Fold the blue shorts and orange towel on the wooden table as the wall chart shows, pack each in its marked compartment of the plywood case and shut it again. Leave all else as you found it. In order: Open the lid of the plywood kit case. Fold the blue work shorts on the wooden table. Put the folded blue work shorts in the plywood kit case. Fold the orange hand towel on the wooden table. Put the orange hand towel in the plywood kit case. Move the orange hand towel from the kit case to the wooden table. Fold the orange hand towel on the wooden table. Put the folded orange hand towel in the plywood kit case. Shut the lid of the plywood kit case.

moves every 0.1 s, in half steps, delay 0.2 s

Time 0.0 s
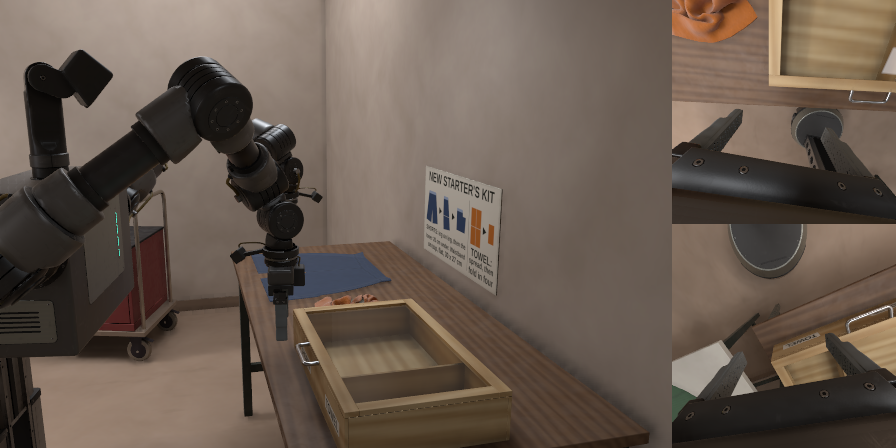C512 R472615531500600500494500600110e451505485 L465608646500600500506500400110e410514661

hold
L504496505501498496500
L511490512502494489500
L520480524505490482500
L531472533508488474500
L536466539510486471500
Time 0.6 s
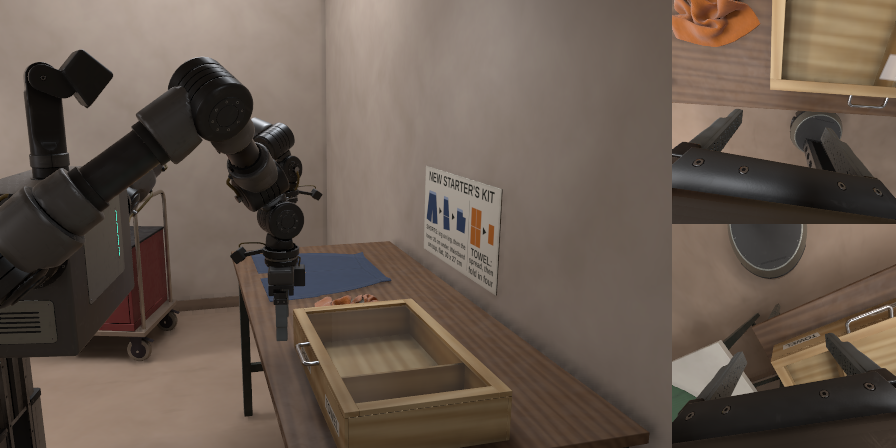C512 R472616531500600500494500600110e451505485 L467606648505600501508501400110e408515662

L538464541510484468500
L538462541510482468500
L538464541510482468500
L536464542511484466500
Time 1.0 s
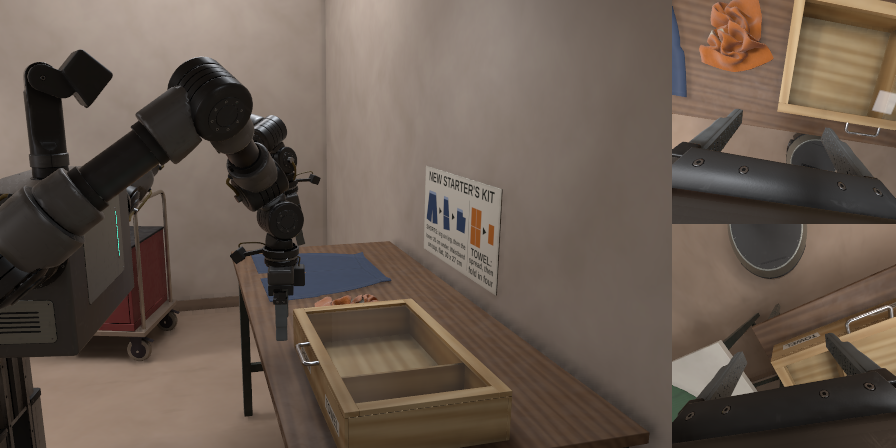C512 R472615531500600500494500600110e451505485 L474600656524597509519504402110e401515665

L536462542511484466500
L536462542510484468500
L536460542510484468500
L536462542511484466500
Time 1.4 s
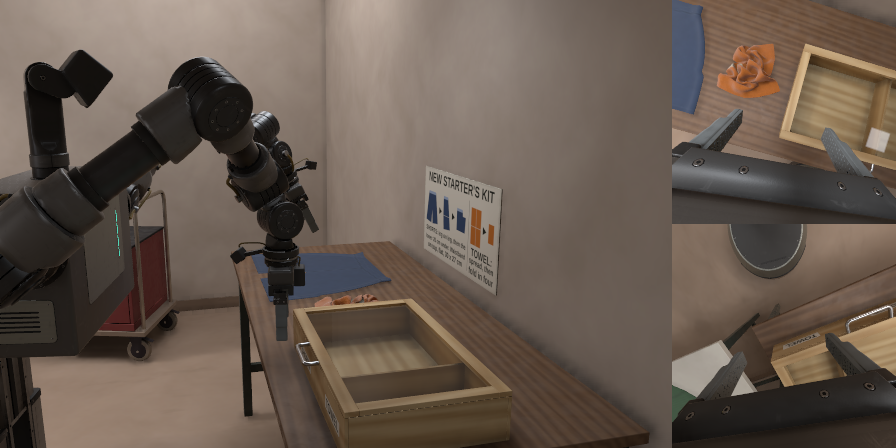C512 R472615531500600500494500600110e451505485 L482591665545587521533506406110e394518669

L535462541511484466500
L535462541510484468500
L534460543510484468500
L530464538509486472500
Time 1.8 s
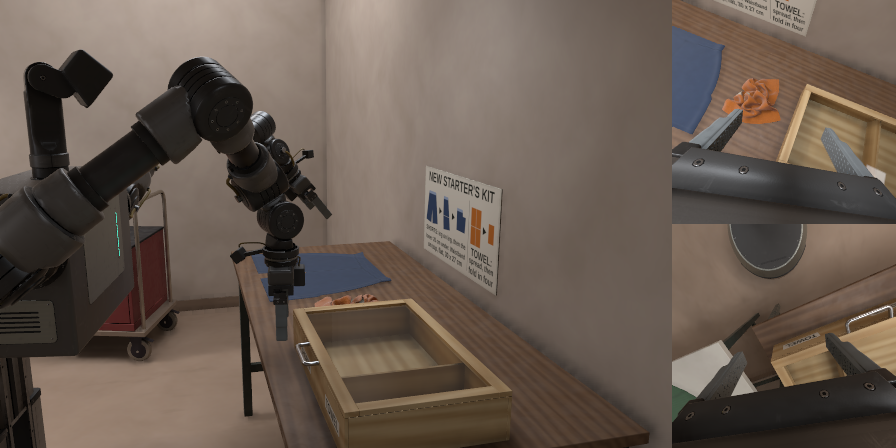C512 R472615531500600500494500600110e451505485 L489584674560573532544503410110e391521671

L522472528506488477500
L513482516506492485500
L505492506
L500498500501500498500
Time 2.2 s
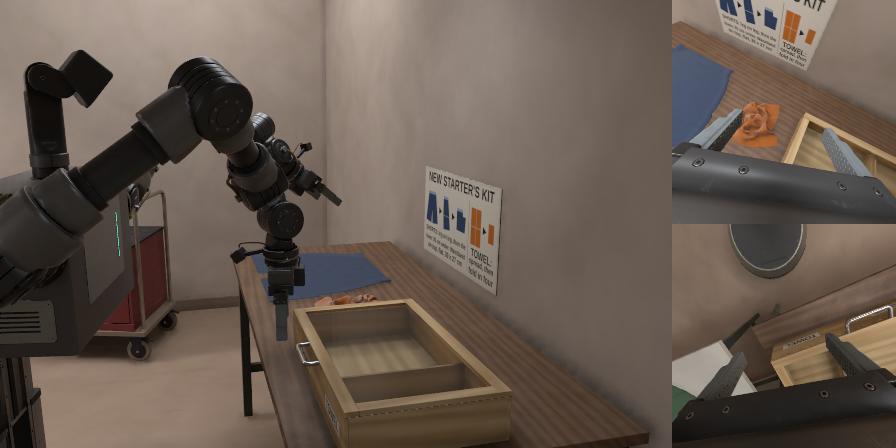C512 R472615531500600500494500600110e451505485 L494578680567562540551500414110e390522672

hold
hold
L500500500
L499500502
L495502504
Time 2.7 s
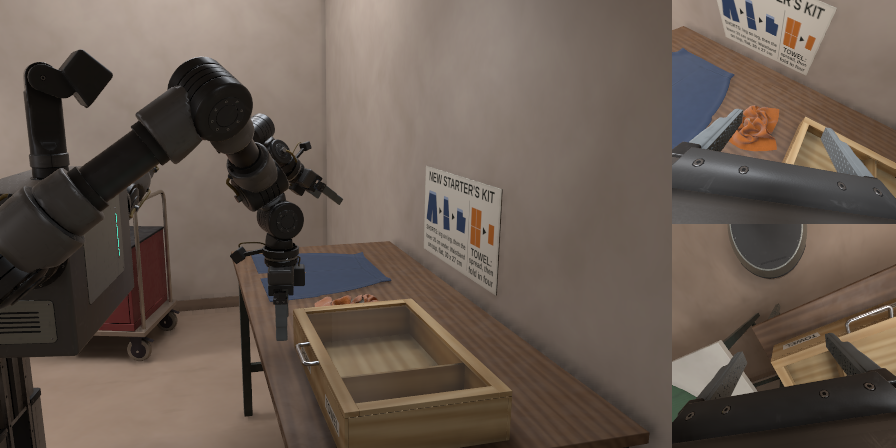C512 R472615531500600500494500600110e451505485 L494578680568560541552500415110e390523673

L490504508499500502500
L482508512
L477512516498498503500e481508506
L470516518497498505500e478506507
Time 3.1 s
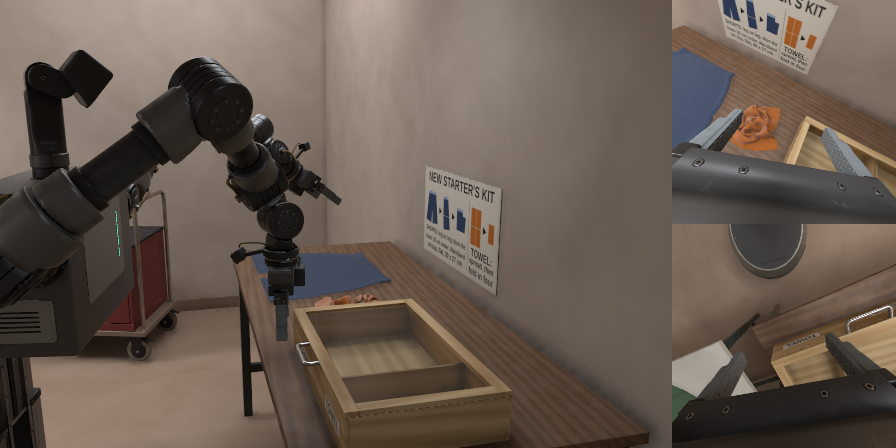C512 R472615531500600500494500600110e451505485 L493578681568561541552500414110e389524673

L468518519497500505500e473510508
L465524519495500507500e469520513
L461532517494502508500e466524513
L461538514493502507500e466528513
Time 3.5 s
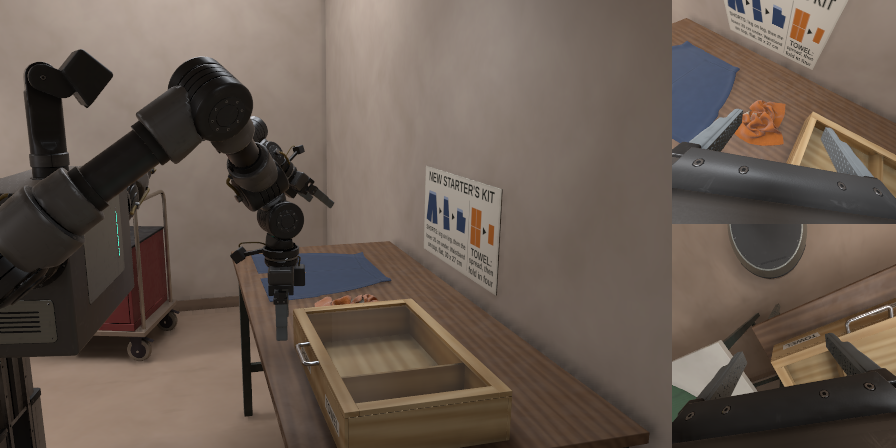C512 R472616531500600500494500600110e451505485 L487582685566563540552500415110e384526675

L460546509492504509500e464532514
L462550503490506508500e468540514
L464556492489508509500e468544514
L469562481487512508500e474552513
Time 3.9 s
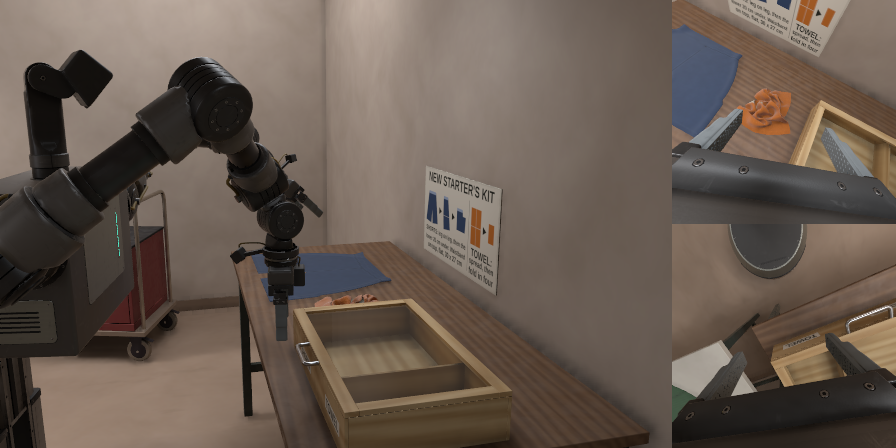C512 R472615531500600500494500600110e451505485 L479590687563569535550498414110e377532678

L473566469486514510500e479556512
L480566455484518509500e485558511
L488568443484522509500e493560510
L496566429484526506500e502564508
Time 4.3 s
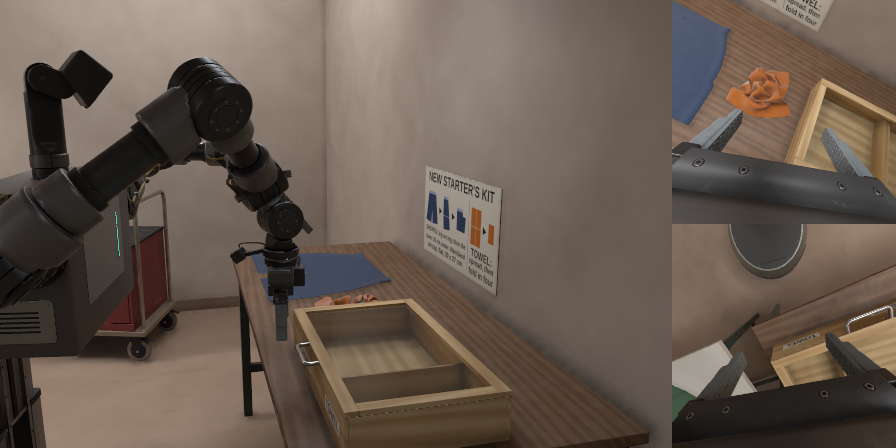C512 R472615531500600500494500600110e451505485 L473602683561575523543492410110e372542681

L504564413484530506500e510566507
L511556400484534506500e522566503
L515550391485538504500e532564503
Re500498500 L518542379486542503500e540558498
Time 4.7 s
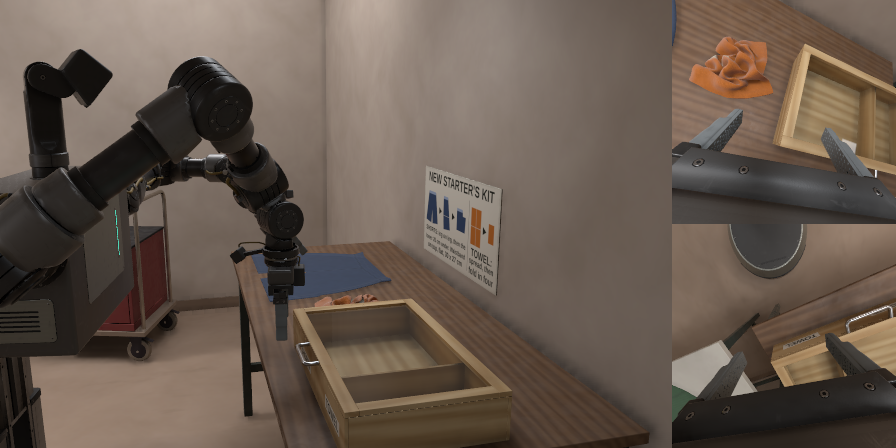C512 R472615531500600500494500600110e451505485 L473615668561579503526484405110e371555682

L518532372489546502500e551546496
L519522367490548500500e559540492
L516514365493552500500e566532489
L513506368497552498500e567520488
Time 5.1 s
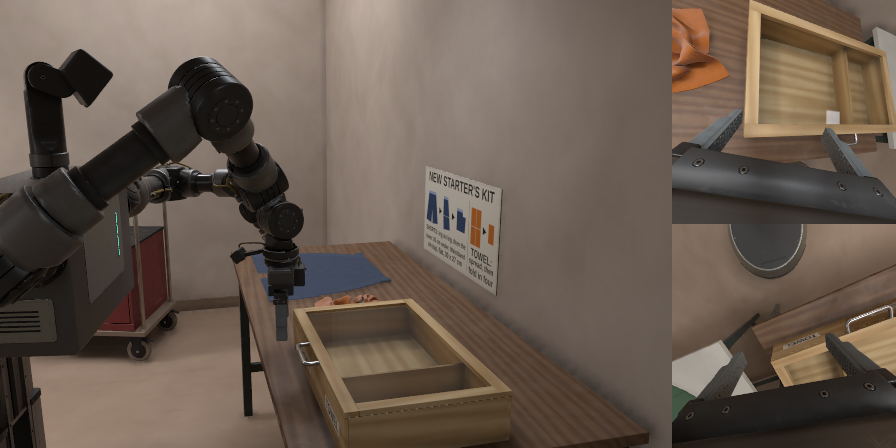C512 R472616531500600500494500600110e451505485 L477623644556580479498476403110e379566682

L509498375498552496500e572510484
L502492377501552496500e577500480
L495490387505552496500e575488479
L492486399508550496500e575480476
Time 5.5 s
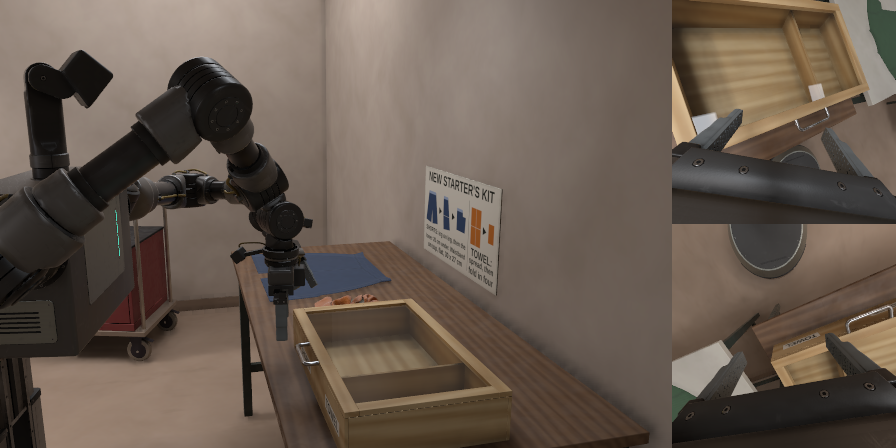C512 R472615531500600500494500600110e451505485 L479625618546578458463474411110e393571680

L488486412511548495500e568474476
L483486423511548495500e563466476
Re500500500 L479486435513546495500e559454475
L479486449515542496500e551450475
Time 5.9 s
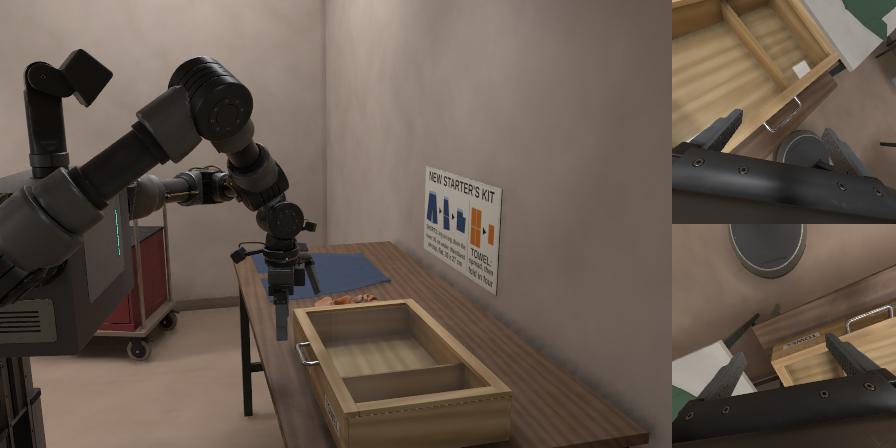C512 R472615531500600500494500600110e451505485 L478622598532580449434481427110e408568675

L480486459517538497500e549450475
L479486471517536497500e540446474
L480488479517532497500e533446477
L481490489518528498500e529446476
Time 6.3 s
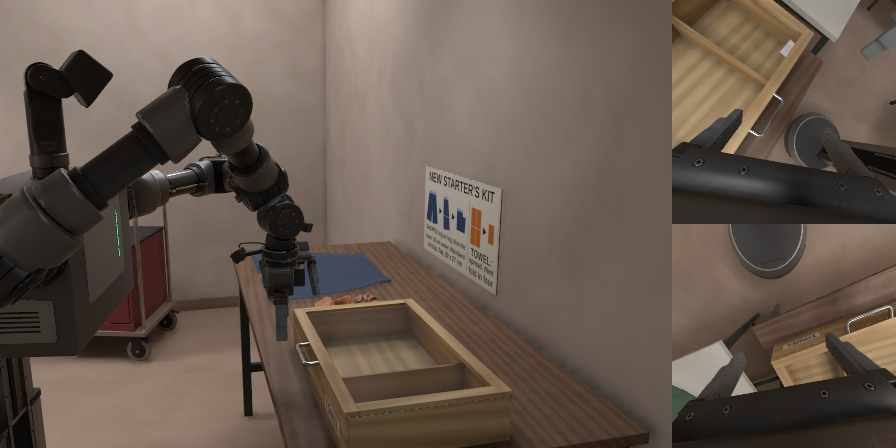C512 R472615531500600500494500600110e451505485 L474619588520585450415489448110e419559670

L485490494517524500500e526450477
L486490500516522499500e519448476
L488492504514520497500e511456484
L489492505513516499500e511458481
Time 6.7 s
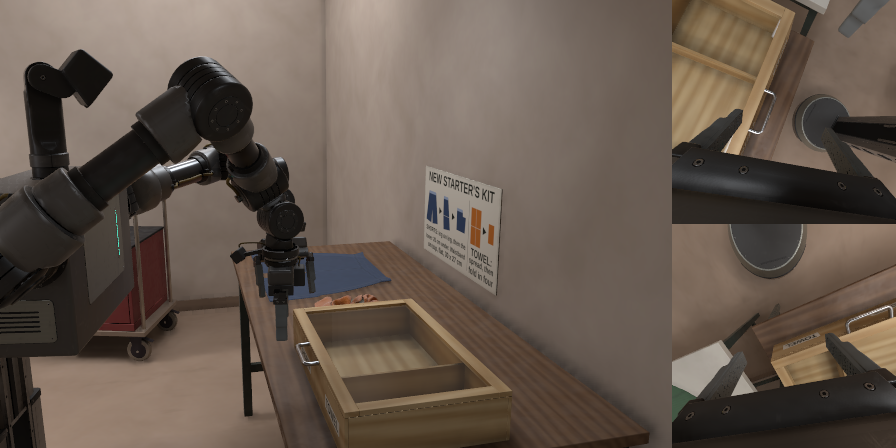C512 R472615531500600500494500600110e451505485 L470617586512590459406496466110e425545664

L491494506512512501500e510464482
L493494507510510500500e506474487
L494494505507508500500e503482492
L496496502504506501500e503490495
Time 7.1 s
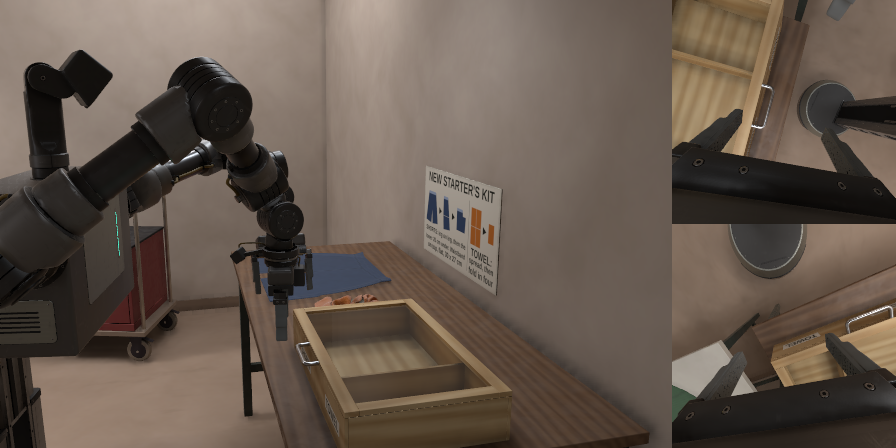C512 R472616531500600500494500600110e451505485 L468616587509593464404499474110e427539662

hold
hold
L500500500
hold
hold
